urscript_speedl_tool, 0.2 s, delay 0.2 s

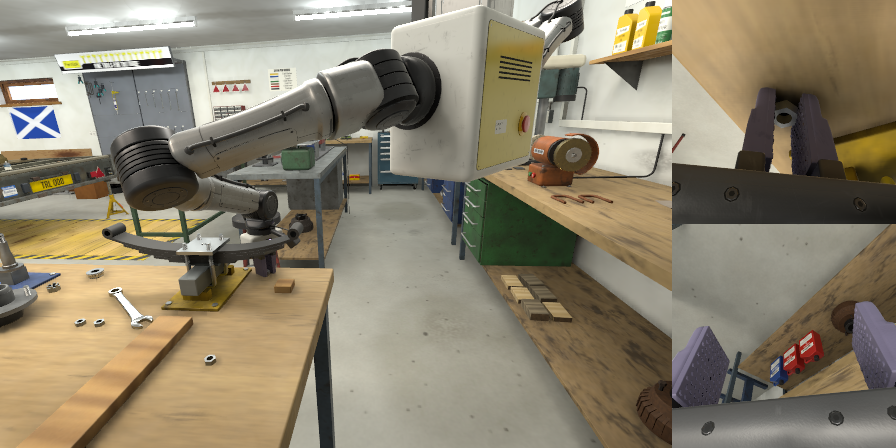R 381 47 1228, 0 100 0, 72 0 69, 94. L -197 370 799, 0 100 0, -67 0 -74, 16. Base. Camera 383, -1 30 95, 100 4 0

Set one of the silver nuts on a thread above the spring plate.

speedl(in_tool([0.000, 0.000, 0.000, 0.00, 0.00, 0.00]), a=5) # right
rq_move(0) # right
speedl(in_tool([0.001, -0.001, -0.148, 0.00, 0.00, 0.00]), a=5) # left
rq_move(254) # left
set_base([0.000, 0.000, 0.00])
